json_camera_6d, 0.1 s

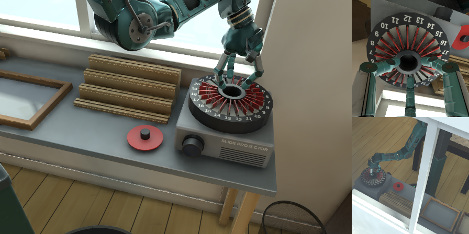R 153 -98 762, -6 76 64, -88 -35 32, 50, tips 0 -33 152, 29 17 153, -29 17 153. Base. Camera 591, 7 -77 -63
{"arm": {"position": [0.153, -0.098, 0.762], "rotation": [-0.467, 0.546, -0.696, -0.882, -0.345, 0.321], "gripper": 0.050, "thumb": [0.000, -0.033, 0.152], "index": [0.029, 0.017, 0.153], "middle": [-0.029, 0.017, 0.153]}, "base": [0.000, 0.000, 0.000]}

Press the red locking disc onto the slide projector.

{"arm": {"position": [0.100, -0.096, 0.755], "rotation": [-0.467, 0.541, -0.699, -0.881, -0.348, 0.320], "gripper": 0.051, "thumb": [0.000, -0.033, 0.153], "index": [0.029, 0.017, 0.153], "middle": [-0.029, 0.016, 0.153]}, "base": [0.000, 0.000, 0.000]}
